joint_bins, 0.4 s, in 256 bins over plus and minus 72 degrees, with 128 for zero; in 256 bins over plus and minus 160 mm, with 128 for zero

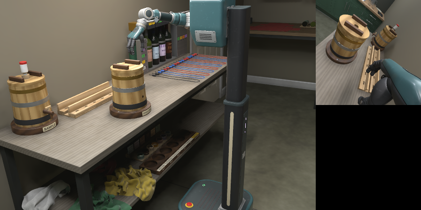R joints 68 40 -66 104 87 -69 -20, 505 -10 258, 0 -1 -100, 21 98 -1, 65, tips 15 8 124, 24 88 125, 7 88 125, -10 40 67, -21 39 59. Torso joints 844. Base. Camera -562 1559 676, 48 -79 -37, -86 -50 -4

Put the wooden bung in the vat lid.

120 122 125 106 114 141 133 126 129 138 128 128 124 128 128 125 128 128 129 126 128 128 128 128 128 128 128
